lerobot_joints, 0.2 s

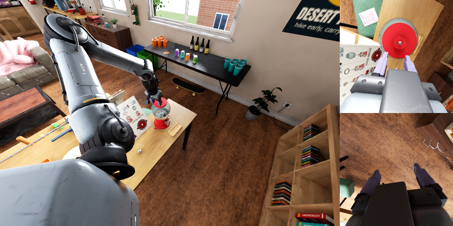R joints 31 -1 -2 69 2 -100 0, 601 -233 128, 0 0 -100, 0 -100 0, 94. L joints 37 129 -74 118 -43 5 143, 184 656 287, 12 15 -98, 79 -61 0, 46. Torso joints 538. Base. Head 80 50. Camera 173 76 867, 11 63 -77, 98 -18 0
{"right_j1.pos": 30.8, "right_j2.pos": -0.6, "right_j3.pos": -1.8, "right_j4.pos": 69.0, "right_j5.pos": 2.3, "right_j6.pos": -99.9, "right_j7.pos": -0.4, "right_grip.pos": 100, "left_j1.pos": 37.0, "left_j2.pos": 128.6, "left_j3.pos": -74.5, "left_j4.pos": 118.1, "left_j5.pos": -43.2, "left_j6.pos": 4.6, "left_j7.pos": 142.6, "left_grip.pos": 48, "t1.pos": 538.3, "forward.pos": 0.0, "left.pos": 0.0, "turn_left.pos": 0.0, "pan.pos": 79.9, "tilt.pos": 50.2}

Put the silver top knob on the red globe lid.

{"right_j1.pos": 30.8, "right_j2.pos": -0.6, "right_j3.pos": -1.8, "right_j4.pos": 69.0, "right_j5.pos": 2.3, "right_j6.pos": -99.9, "right_j7.pos": -0.4, "right_grip.pos": 100, "left_j1.pos": 37.8, "left_j2.pos": 129.6, "left_j3.pos": -80.8, "left_j4.pos": 123.5, "left_j5.pos": -39.5, "left_j6.pos": 0.7, "left_j7.pos": 142.0, "left_grip.pos": 52, "t1.pos": 538.2, "forward.pos": 0.0, "left.pos": 0.0, "turn_left.pos": 0.0, "pan.pos": 79.9, "tilt.pos": 50.2}
